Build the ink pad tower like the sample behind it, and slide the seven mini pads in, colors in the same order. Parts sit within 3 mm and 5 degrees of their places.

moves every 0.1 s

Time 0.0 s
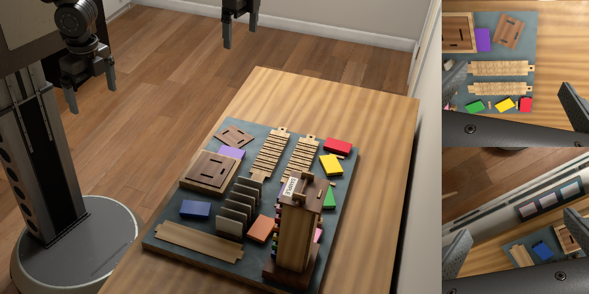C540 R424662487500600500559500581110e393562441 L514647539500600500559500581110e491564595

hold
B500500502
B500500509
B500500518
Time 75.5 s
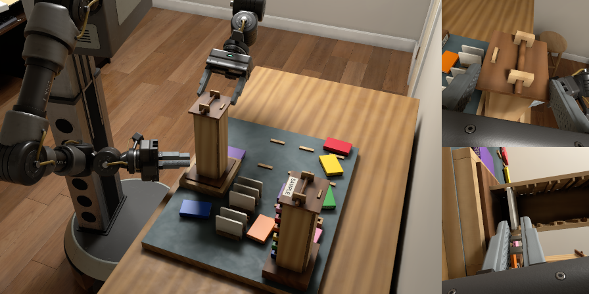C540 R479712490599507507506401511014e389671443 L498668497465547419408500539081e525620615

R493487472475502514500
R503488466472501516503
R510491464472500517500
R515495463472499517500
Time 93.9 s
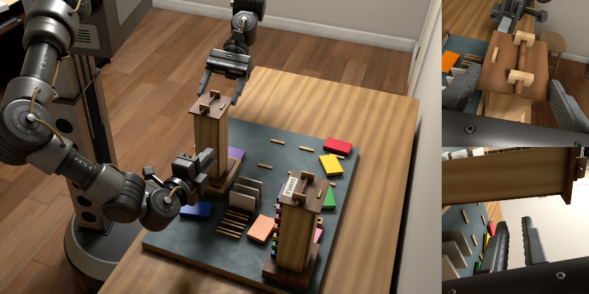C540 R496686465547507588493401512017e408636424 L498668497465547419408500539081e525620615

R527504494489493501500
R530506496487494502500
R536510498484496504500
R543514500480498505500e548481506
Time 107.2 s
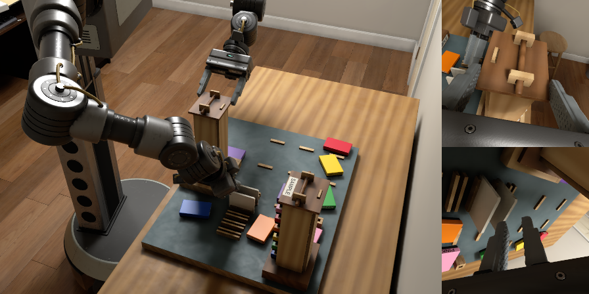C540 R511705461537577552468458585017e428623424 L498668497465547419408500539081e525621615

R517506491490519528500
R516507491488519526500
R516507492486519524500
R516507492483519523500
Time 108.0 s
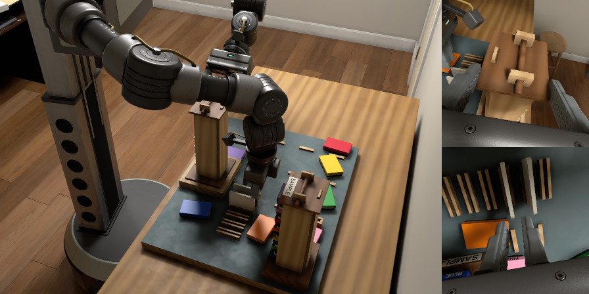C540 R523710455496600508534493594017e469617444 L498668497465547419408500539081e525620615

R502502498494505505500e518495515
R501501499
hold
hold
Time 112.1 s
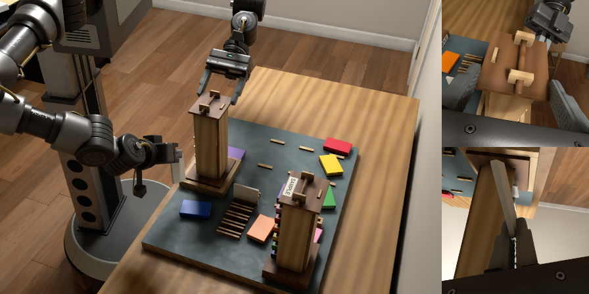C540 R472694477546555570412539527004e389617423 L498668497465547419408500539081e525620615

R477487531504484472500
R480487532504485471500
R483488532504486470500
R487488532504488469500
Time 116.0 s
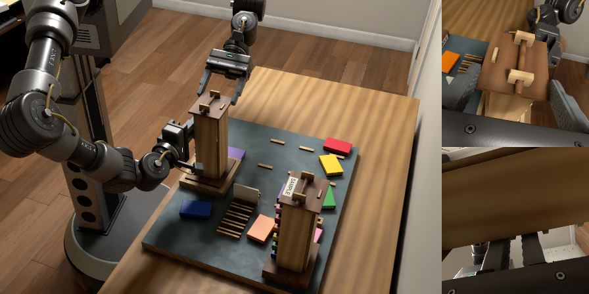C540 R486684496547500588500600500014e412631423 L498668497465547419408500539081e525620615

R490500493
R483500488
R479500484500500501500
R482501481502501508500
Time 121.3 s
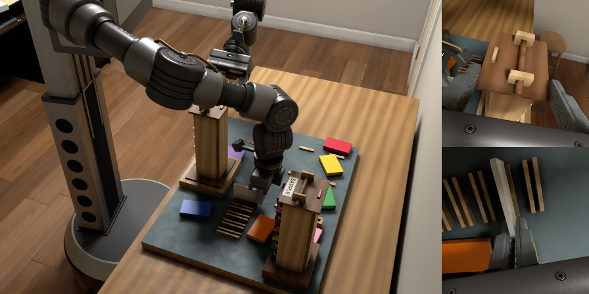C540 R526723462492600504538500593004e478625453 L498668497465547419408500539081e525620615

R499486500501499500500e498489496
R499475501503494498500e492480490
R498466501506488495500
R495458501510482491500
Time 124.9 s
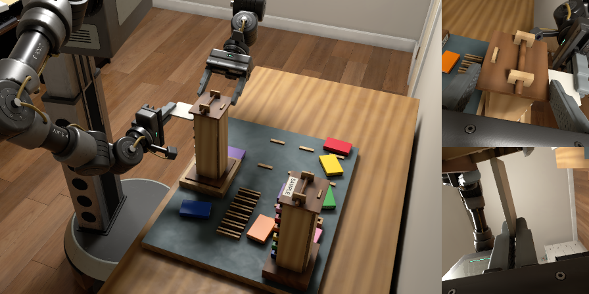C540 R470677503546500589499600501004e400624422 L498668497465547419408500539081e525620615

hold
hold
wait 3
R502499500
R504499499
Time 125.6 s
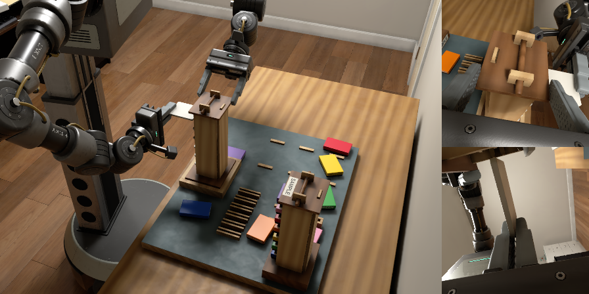C540 R470677503546500589499600500004e400624422 L498668497465547419408500539081e525620615

R507499498
R509500497
R514500495
R519500493
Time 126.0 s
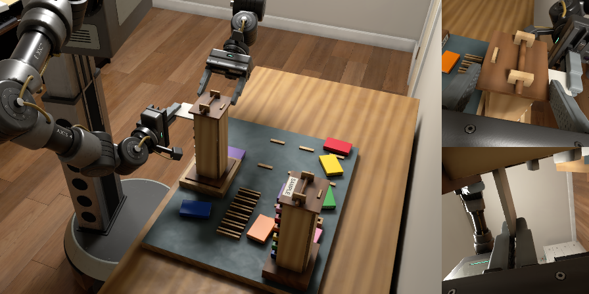C540 R474677501546500589500600500004e402624422 L498668497465547419408500539081e525620615

R523500491
R523500491
R520500492
R515500494
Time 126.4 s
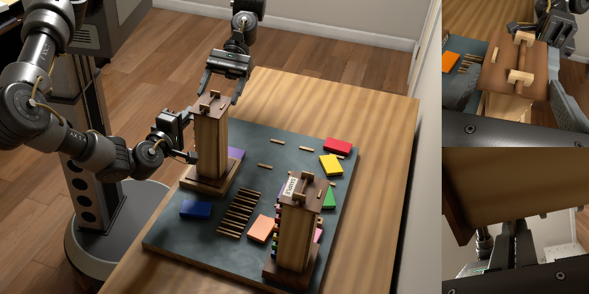C540 R483677497546500589500600500004e407626422 L498668497465547419408500539081e525620615

R508500497
hold
hold
R500500500
hold
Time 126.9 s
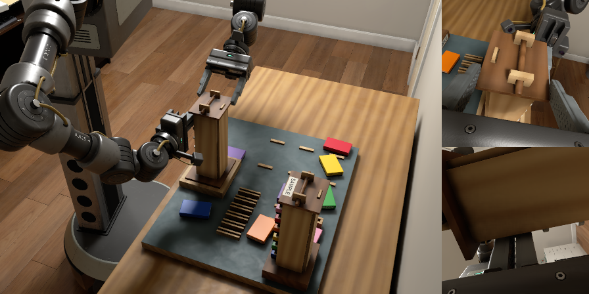C540 R485677497546500589500600500004e409626422 L498668497466547419408500539081e525620615

R500500500500500500510 L500500500500500500517
hold
hold
hold
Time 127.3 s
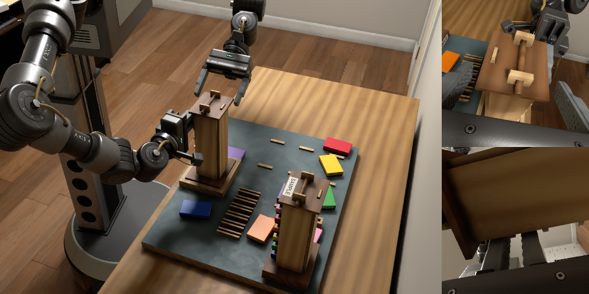C540 R485677496546500589500600500014e409626422 L498668497465547419408500539098e525620615

R497500498 L501498503
R493500495 L503495508
R486500490 L506491515
R479499486 L509488523
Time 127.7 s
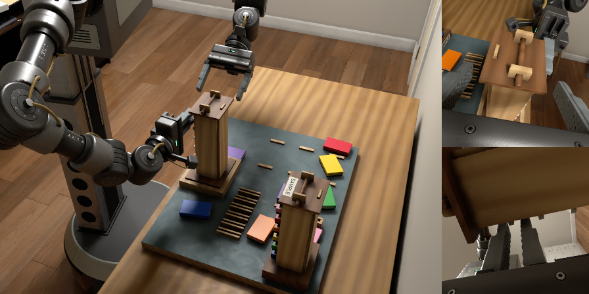C540 R481677493546500589499600500014e406625422 L500665501466547419408500539098e527619618

R478494487 L513490533502498500500
R483483495499499499500 L516497543506496501500
R492469507498498499500 L519506552509493502500e506484544
R500457517496497500500 L522513559511491503500
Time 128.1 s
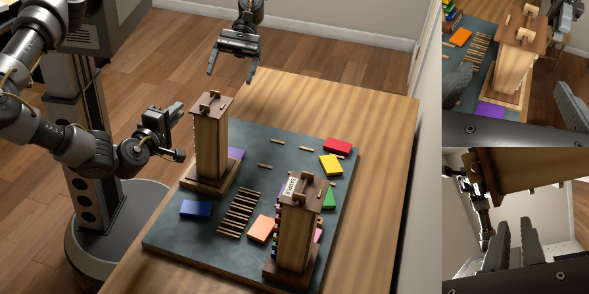C540 R476668493545502589500600498014e395620422 L507665520471554421405495531098e530614634

R510450524494497500500 L523518564512489503500
R519450528491499500500 L524519565512488502500
R530457529488501499500 L524519565513488502500
R540467527484502499500 L524519565513488502500e493487546
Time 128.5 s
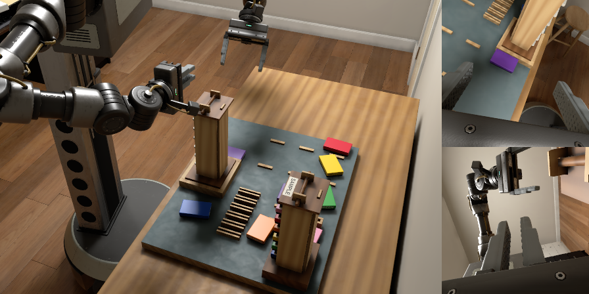C540 R485649504544515588501599483014e393616422 L517673547482567428402488513098e529610655

R550479523480504500540 L524518565512487501500e490487544
R557493519477507500540e563490498 L524518565512487501500e488491543
R559506516475509500540 L524517566512487500500e486492543
R560516512474510501539 L524516567512486500500e485491540
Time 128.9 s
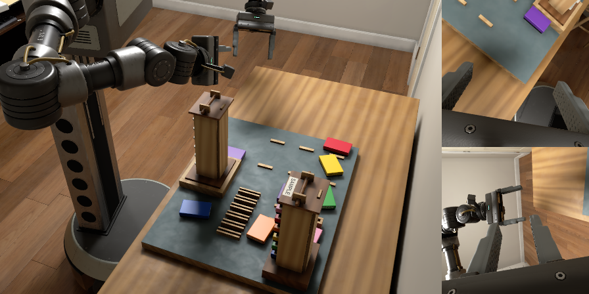C540 R508648512552542574497588452043e418613422 L527680574495578437401487492098e524606674

R560526508474510501500 L523515567511486499500e483492539
R559532505474510501500 L523514567511486499500e481493539
R556540504475511502500 L523515567511486498500e480496537
R554542503476511503500 L523513567510486497500e479497534
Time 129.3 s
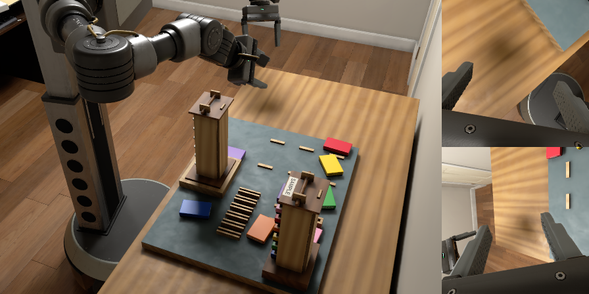C540 R533661514559566546487565425060e450606431 L537686602508586450405492470098e516604691

R551544502478511503500 L521511561509487497500
R549548501478511503500 L518510555508489497500
R546550501479510504500 L514507541507492497500
R544551502480510504500 L509505526505495498500
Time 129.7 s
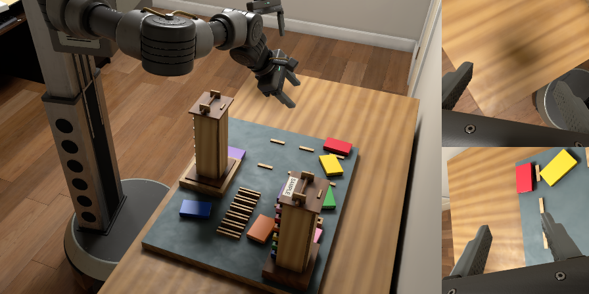C540 R553679515560578516473539412060e476605450 L543690623518590461410499456098e509604702

R541552503482509504500 L505502514503497499500
R537549504484508503500
R532547505486507503500
R528544506487506503500 L499500499
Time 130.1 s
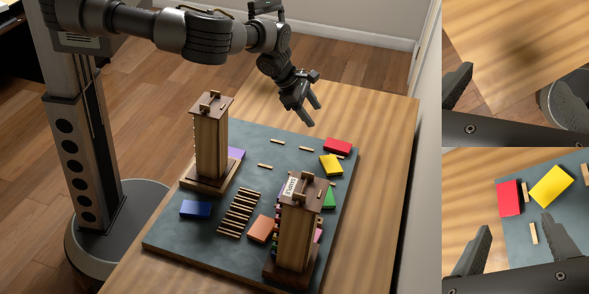C540 R568698517557582492462518409060e493614474 L544690625519591463411500454098e508604704

R525541507489505503500
R522539509491504503500
R519535509492503503500
R515531508494502503500
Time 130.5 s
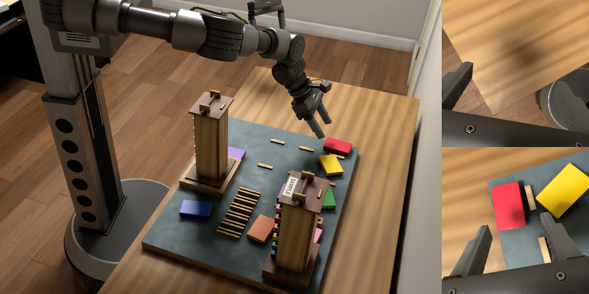C540 R578712521553582479457505410060e500625496 L544690625519591463411500454098e508604703

R511525507496501502500
R508520506497501501500
R505513504
R502506502499500500500
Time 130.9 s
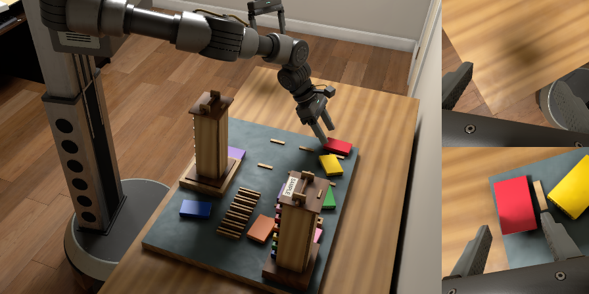C540 R581719523551582475456501410060e501632509 L544690625519591463411500454098e508604703

hold
hold
hold
hold
R500507499
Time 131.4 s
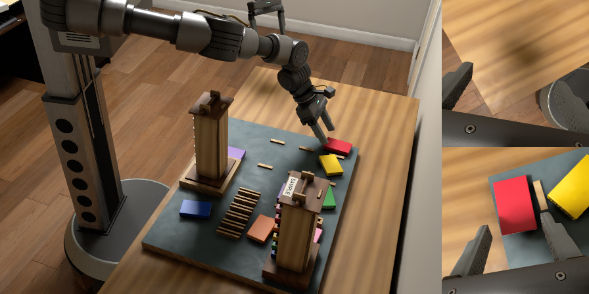C540 R581719523552582475456500410060e501632509 L544690625519591463411500454098e508604703

R499513499
R499517500
R499515500
R499509500
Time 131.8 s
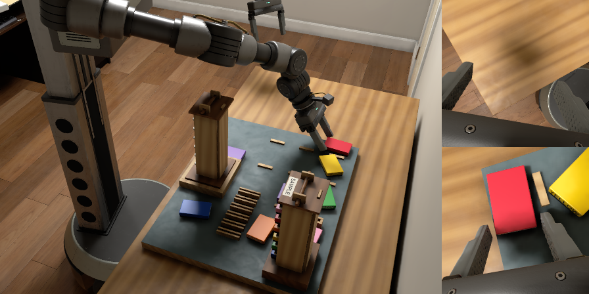C540 R581726523551582475456500410060e500637511 L544690625519591463411500454098e508604703

R500503499499500500482
hold
hold
hold
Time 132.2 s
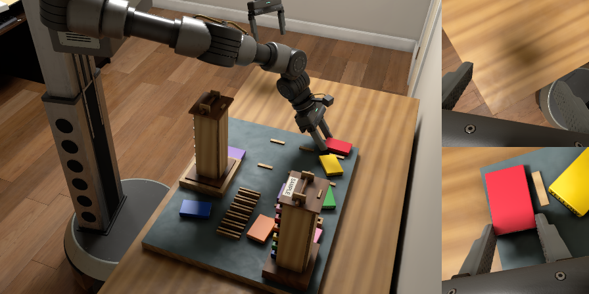C540 R581726523551582474456499410047e500637512 L544690625519591463411500454098e508604703

R500499500
R500494500
R499487501500500500493
R499478501500500500504
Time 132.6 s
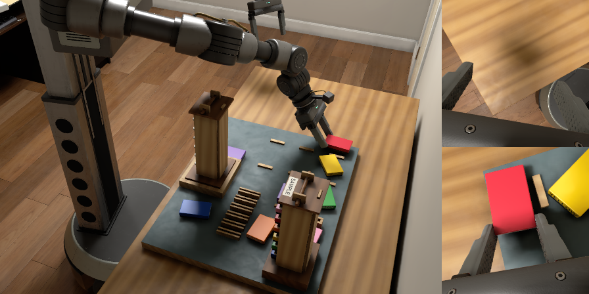C540 R581723523551582474456499410047e500636511 L544690625519591463411500454098e508604703

R498469503500499500500e505473490
R497457509501497501500
R494449515500495501500
R492443518500495501500
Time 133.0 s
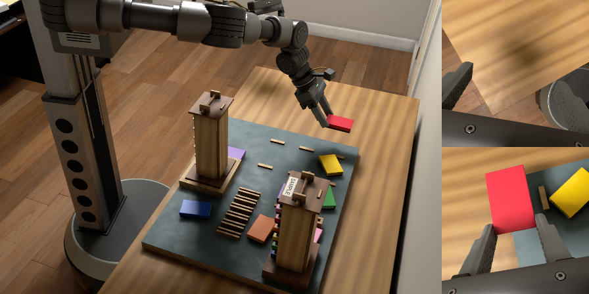C540 R579704527552582477460499408047e502622506 L544690625519591463411500454098e508604704

R490442520500494502500
R490441519501494502500
R491443517501495502500
R492449515501496502500
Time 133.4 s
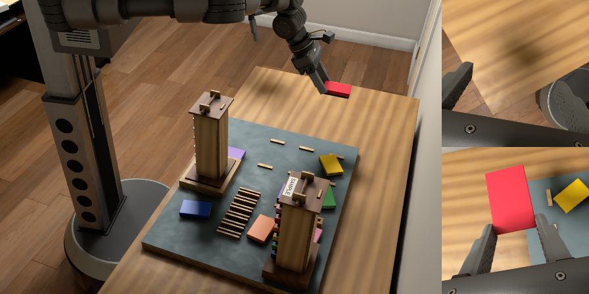C540 R575680535552583482468500405047e502606503 L544690625519591463411500454098e508604704

R494459513501496502500
R496472510500497501500
R498483505
R499492503500499500500
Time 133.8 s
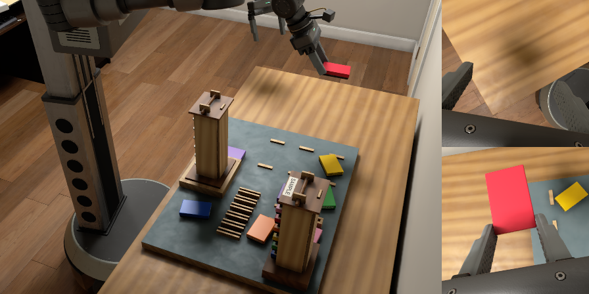C540 R574670538552584484471499404047e501597504 L544690625519591463411500454098e508604704

hold
hold
hold
hold
B500500496
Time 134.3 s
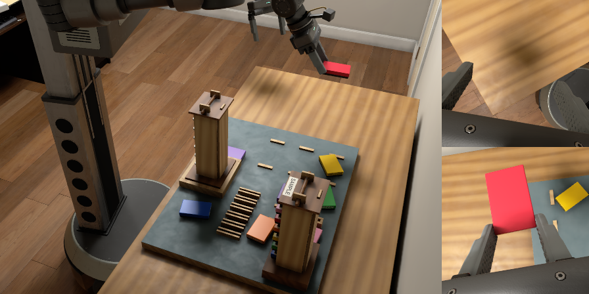C540 R574670538552584484471500404047e501597504 L544690625519591463411500454098e508604704

B500500484
B500500467
R499500496 L500499497 B500500451
B500500440
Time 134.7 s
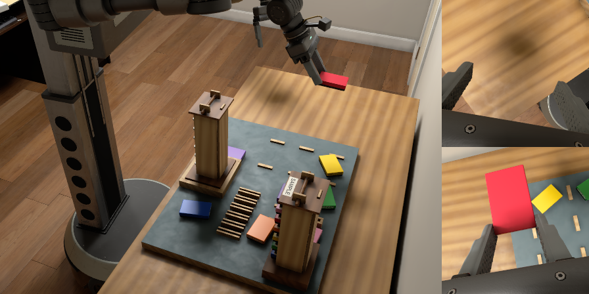C540 R568670520549584478461499408047e493597496 L548690610515591461407500464098e518604694

R499500496 L500499496 B500500435
B500500433
B500500438
R500499501500501500500 B500500449
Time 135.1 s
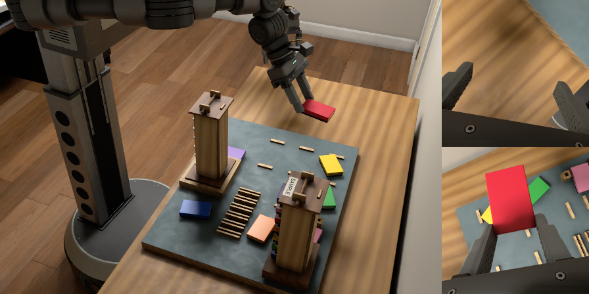C540 R552670489545584470444500417047e474597480 L550690581507591459401500483098e538604669

R500499501 B500500463
L500500502 B500500477
R501499503 B499500490
R501499503 L500500503 B496500488
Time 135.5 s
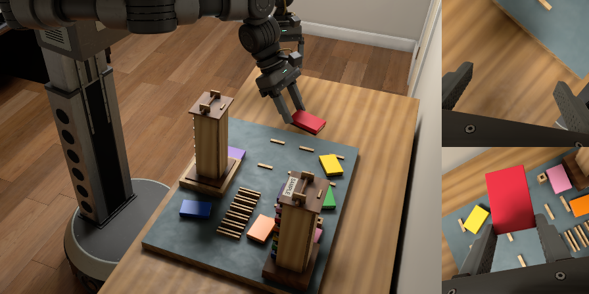C540 R546670480542584467438500421047e466597475 L550690572505591459401500489098e544604658

B492500475
R498499499 L499499500 B488500458
B485501446
R496500496 L497499496 B482501436
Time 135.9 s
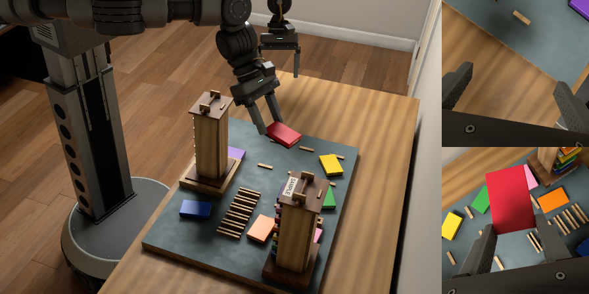C540 R527670466537584461428500430047e450597472 L543690556499591458400500503098e547604646

B480501430
R499499501 L499499500 B479501428
B478501428
B480501432
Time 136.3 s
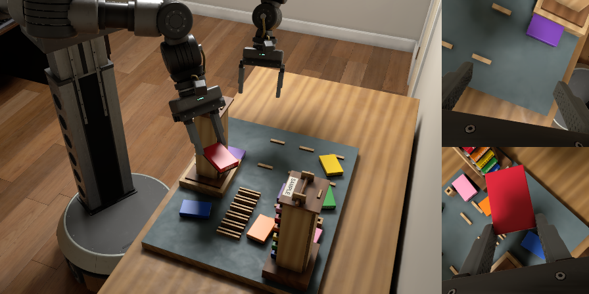C540 R491670448528584454415500447047e418597470 L526690533490591459403500524098e550604619

B482501438
B485501449
L501501500 B489501462
R503500502 L502501502 B493500476
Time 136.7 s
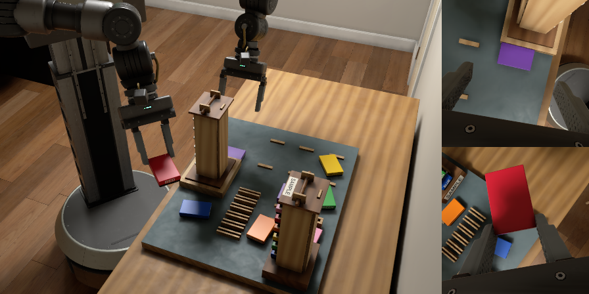C540 R466669440522584451408500460047e394597473 L513690519485591461407501538098e549604599

B497500490
R503500501 L503501502
R502500500
L500500500
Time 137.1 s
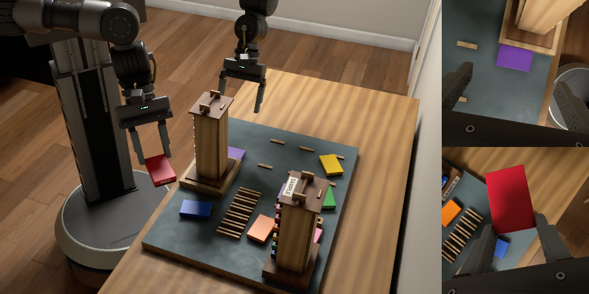C540 R465670440521584450408500461047e392597474 L513691519484591461408500538098e549604598

hold
hold
hold
R500500500500499500500
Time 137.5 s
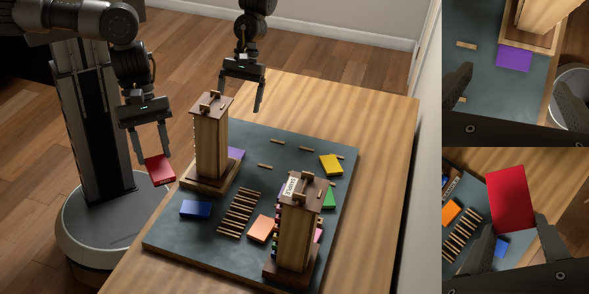C540 R465669440521584450408500461047e392597474 L512690519484591461408500538098e549604598

hold
hold
hold
R500501507500498500500
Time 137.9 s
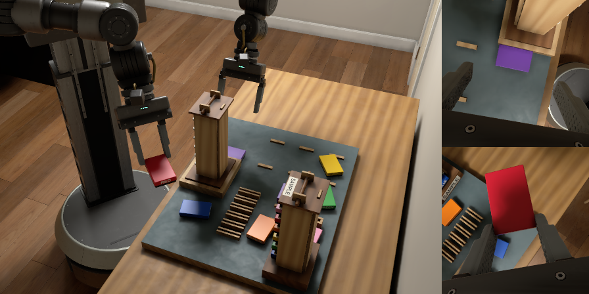C540 R465670441522584451408500460047e392597474 L512690519484591461408500538098e549604598

R500504515501495501500
R498509528502489502500
R496514541502484502500
R490519552502480503500
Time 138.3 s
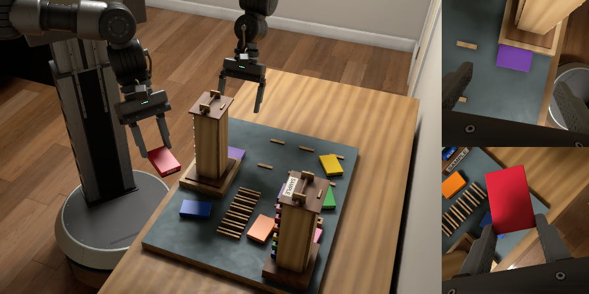C540 R464674454528586457417499444047e389598472 L513690519484591461408500538098e549604598

R485522559502478503500
R482523562500477503500
R483524563499477501500
R490523563498478499500e505512501
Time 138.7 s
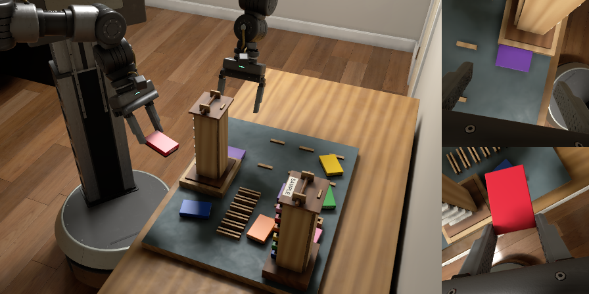C540 R458684480538586467440496420047e385602469 L512690519484591461408500538098e549604598

R501519560498480496500
R514513552499483495500
R524507540500487495500
R524502525501491496500
